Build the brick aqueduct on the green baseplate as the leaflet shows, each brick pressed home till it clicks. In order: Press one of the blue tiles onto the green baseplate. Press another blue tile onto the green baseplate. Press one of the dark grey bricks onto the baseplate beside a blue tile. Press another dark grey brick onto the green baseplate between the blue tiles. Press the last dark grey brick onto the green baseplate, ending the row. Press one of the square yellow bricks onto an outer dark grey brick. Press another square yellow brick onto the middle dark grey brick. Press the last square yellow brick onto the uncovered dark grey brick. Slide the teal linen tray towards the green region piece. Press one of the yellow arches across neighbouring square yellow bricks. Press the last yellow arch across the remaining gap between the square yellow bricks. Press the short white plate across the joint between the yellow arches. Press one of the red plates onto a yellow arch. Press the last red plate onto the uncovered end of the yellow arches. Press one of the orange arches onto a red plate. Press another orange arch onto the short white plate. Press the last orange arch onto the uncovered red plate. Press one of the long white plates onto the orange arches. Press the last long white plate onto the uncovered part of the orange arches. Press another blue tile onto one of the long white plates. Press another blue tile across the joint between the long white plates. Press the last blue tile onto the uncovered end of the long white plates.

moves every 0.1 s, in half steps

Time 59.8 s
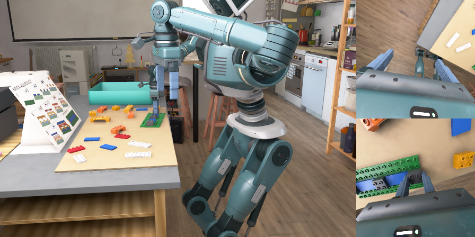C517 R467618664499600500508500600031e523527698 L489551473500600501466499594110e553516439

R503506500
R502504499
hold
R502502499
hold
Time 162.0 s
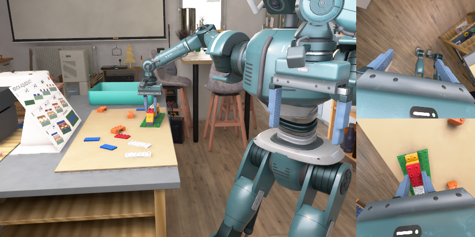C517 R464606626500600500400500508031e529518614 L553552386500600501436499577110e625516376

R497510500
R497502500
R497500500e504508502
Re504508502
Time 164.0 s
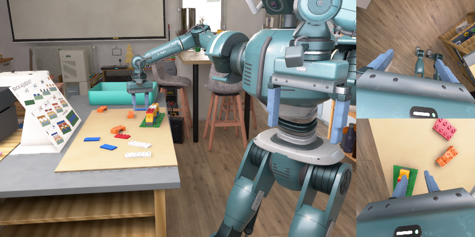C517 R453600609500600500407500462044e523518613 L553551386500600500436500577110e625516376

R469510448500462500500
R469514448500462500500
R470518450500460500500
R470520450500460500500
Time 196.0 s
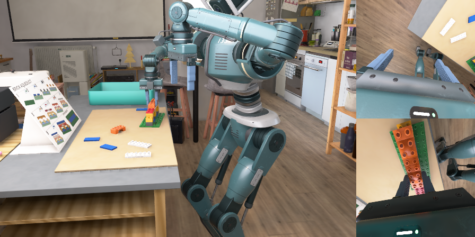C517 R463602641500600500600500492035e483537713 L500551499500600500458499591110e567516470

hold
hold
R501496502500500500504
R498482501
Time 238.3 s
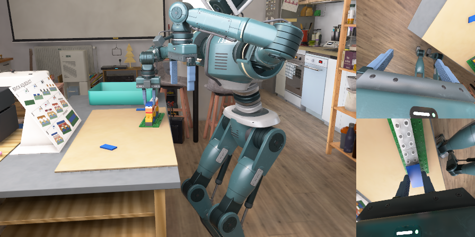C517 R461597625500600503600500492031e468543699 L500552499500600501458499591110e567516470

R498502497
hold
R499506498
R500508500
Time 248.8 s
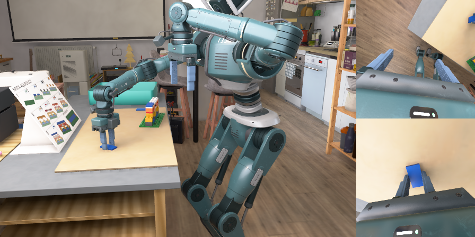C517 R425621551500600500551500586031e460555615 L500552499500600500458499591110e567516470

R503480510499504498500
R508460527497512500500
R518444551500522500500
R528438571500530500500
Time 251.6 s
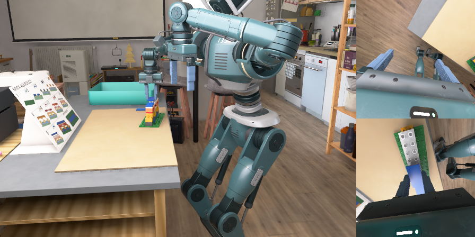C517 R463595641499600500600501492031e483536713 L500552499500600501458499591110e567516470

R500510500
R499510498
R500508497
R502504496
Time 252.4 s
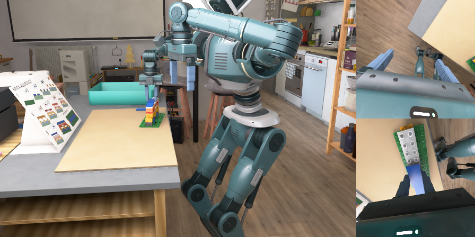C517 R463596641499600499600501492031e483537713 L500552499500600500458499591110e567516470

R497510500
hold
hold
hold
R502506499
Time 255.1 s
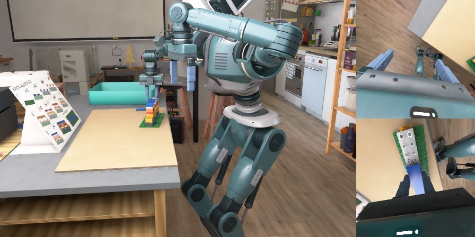C517 R463597640499600500600501492031e483537713 L500552498500600501458499591110e567516470

R494504499
R498504497
hold
R502502499
hold
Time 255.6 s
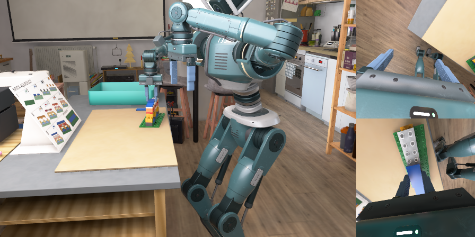C517 R463597640499600500600501492031e483537713 L500552499500600500458500591110e567516470

R500506500
R500508500
hold
hold
R502506499
R503504498
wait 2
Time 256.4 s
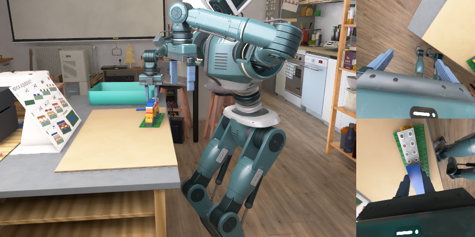C517 R463597640499600500600501492031e483537713 L500552499500600500458500591110e567516470

R502504496
hold
R504504495
R505504496
R504504499
R504504502
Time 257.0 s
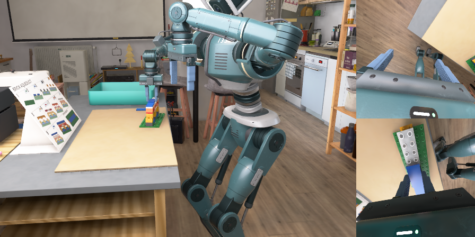C517 R463597640499600500600501492031e482537713 L500552499500600500458499591110e567516470

R500504503
hold
R496504501
R494504499
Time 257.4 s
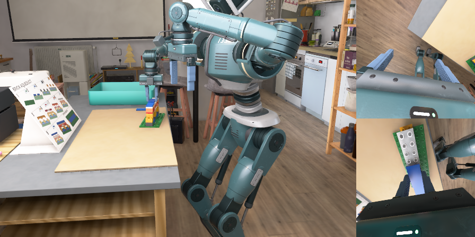C517 R463597640499600500600501492031e483537713 L500552499500600501458499591110e567516470

R498504497
hold
R502502499
hold
R500504500
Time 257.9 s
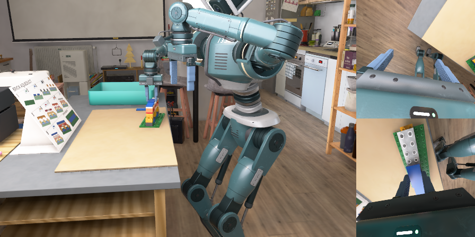C517 R463597640499600500600501492031e482537713 L500552499500600500458499591110e567516470

R500508500
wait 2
R502506499
R502504499
R503504498
hold
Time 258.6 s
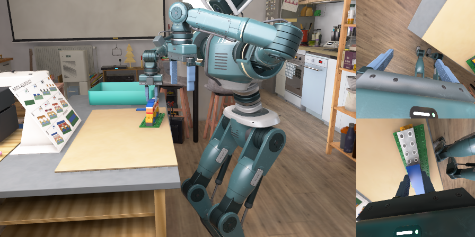C517 R463597640499600500600501492031e482537713 L500552499500600500458499591110e567516470

R502504496
hold
R502504496
R503504498
R504504499
R504504502
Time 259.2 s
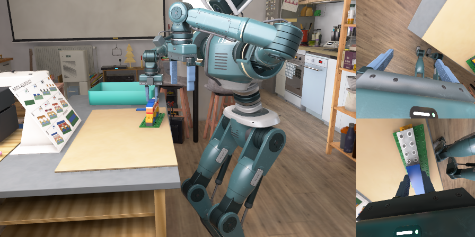C517 R463597640499600500600501492031e482537713 L500552499500600501458499591110e567516470

R501504502
R497504502
R496504501
R494504499
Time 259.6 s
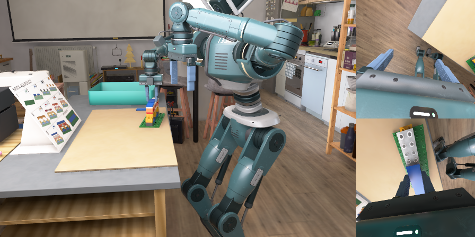C517 R463597640500600500600500492031e483537713 L500552499500600501458499591110e567516470

R496504495
R499504496
R500502497
hold
R499504498
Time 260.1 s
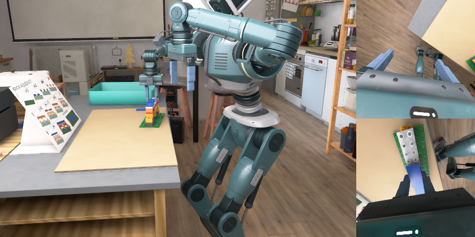C517 R463597640499600500600501492031e482538713 L500552499500600500458500591110e567516470

R499508498
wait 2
R499504498
R500498500
R498496501
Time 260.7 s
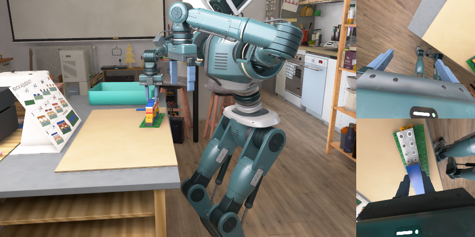C517 R463597640500600500600500492031e482538713 L500552499500600500458500591110e567516470

R498492501
hold
hold
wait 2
R500502500500498500500
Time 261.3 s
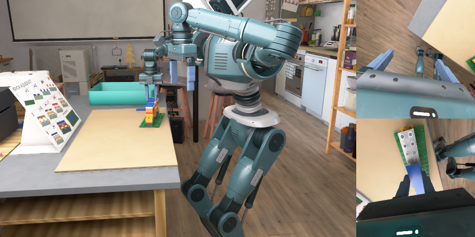C517 R463595640499600500600501492031e483537713 L500552499500600501458499591110e567516470

R500506500
R500508500
R500508497
R502504496
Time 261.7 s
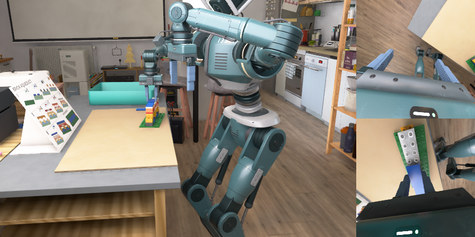C517 R463597640499600500600501493031e482537713 L500552499500600500458499591110e567516470

R505504496
hold
R503508498
R499510498
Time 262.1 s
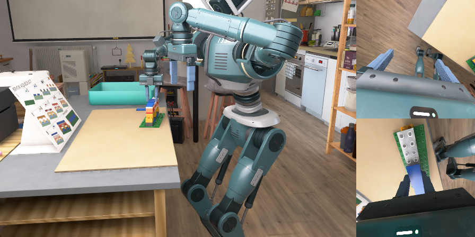C517 R463597640499600500600501492031e482537713 L500552499500600500458500591110e567516470

R499512498
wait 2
R499508498
R502506499
R502504499
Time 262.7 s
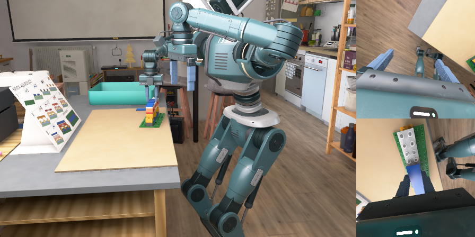C517 R463597640499600500600501492031e482538713 L500552499500600501458499591110e567516470

hold
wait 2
R499508498
R499510498
R499512498
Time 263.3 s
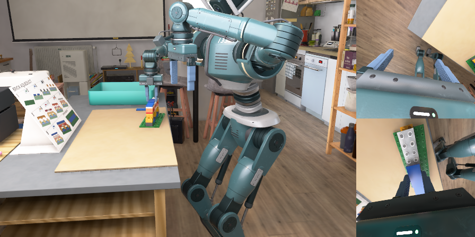C517 R463597640499600500600501493031e482538713 L500551499500600500458499591110e567516470

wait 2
R500508500
R502506499500500500500
R502504499
hold
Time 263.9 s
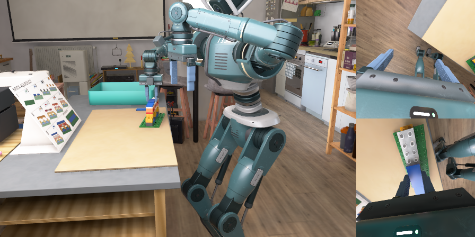C517 R463597640499600500600501492031e482538713 L500552499500600501458499591110e567516470

R502504496
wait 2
R503504498
R503504500
R504504502
R500504503
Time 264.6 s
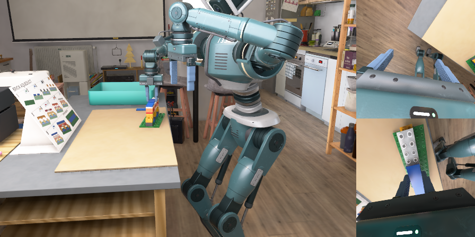C517 R463597640499600500600501493031e482537713 L500552498500600501458499591110e567516470

hold
R496504501
R494504499
R496504498
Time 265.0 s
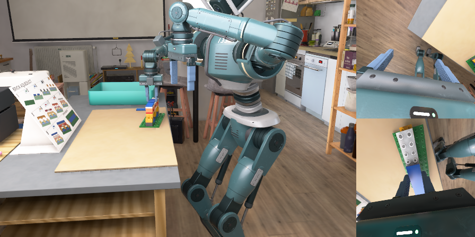C517 R463597640500600500600500492031e482538713 L500552499500600501458499591110e567516470

R498504497
hold
R499504498
R499506498
R499510498
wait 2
R499506498
R499504498500498500500
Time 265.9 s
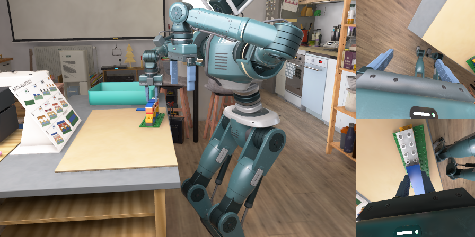C517 R463597640500600500600500492031e482538712 L500552499500600501458499591110e567516470

hold
hold
R499504496
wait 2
R502504499
R503504500
R501504502
R500504503
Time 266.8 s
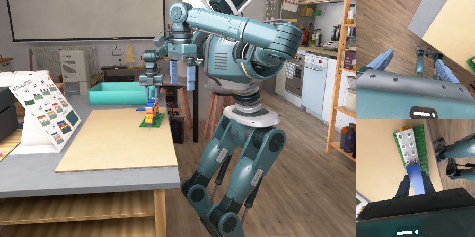C517 R463597640499600500600501493031e482538712 L500552498500600501458499591110e567516470

R497504502
R496504501
hold
R496504498
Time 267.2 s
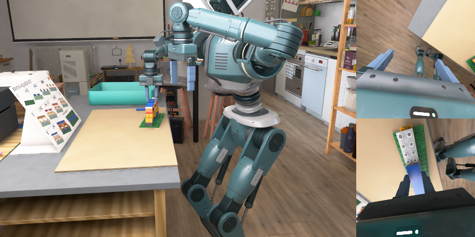C517 R463597640500600500600500493031e482538712 L500552499500600501458499591110e567516470

R498504497
R499504498
hold
R500506500
R499508498
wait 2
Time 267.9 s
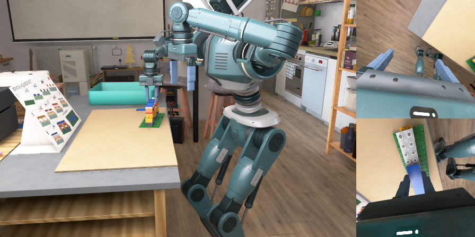C517 R463597640500600500600500493031e482538712 L500552499500600500458499591110e567516470

R499506498500498500500
R499504498500496500500
hold
R500504497
R499504496
hold
R502504496
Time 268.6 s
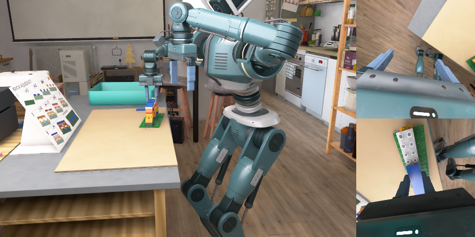C517 R463597640499600500600501494031e482538712 L500552499500600500458500591110e567516470

R503504498
R503504500
R502504503
R501504504
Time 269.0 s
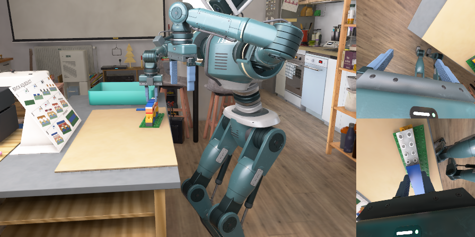C517 R463597640499600500600501494031e482538712 L500552498500600501458499591110e567516470

R498504504
R497504502
R497504500
R498504497
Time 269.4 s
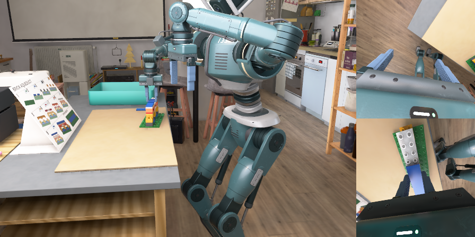C517 R463597640500600500600500494031e482538712 L500552499500600501458499591110e567516470

hold
R499502498
R500502500
R500506500
R497508500
hold
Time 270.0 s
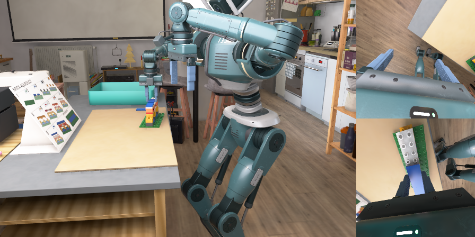C517 R463597640500600500600500494031e482538712 L500552499500600501458499591110e567516470

hold
hold
R500514500
R500518500
R500524500
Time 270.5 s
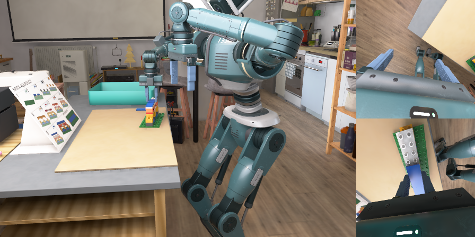C517 R463598640499600500600501494031e482538712 L500552499500600501458499591110e567516470

R500528500499500498500
R500526500
R500524500
R500516500
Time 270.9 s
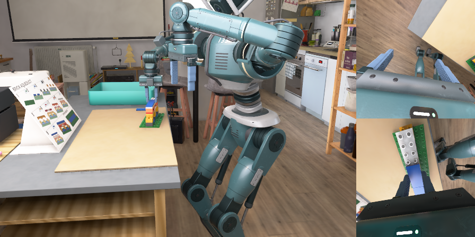C517 R463598640499600500600501494031e482538712 L500552499500600501458499591110e567516470

R500506500
R500504500
hold
hold
hold
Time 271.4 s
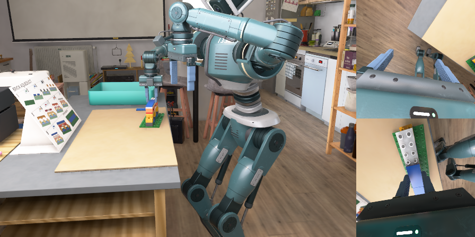C517 R463598640500600500600500494031e482538712 L500552499500600501458499591110e567516470

R500504500500500500510
R500504500500500500509
hold
hold
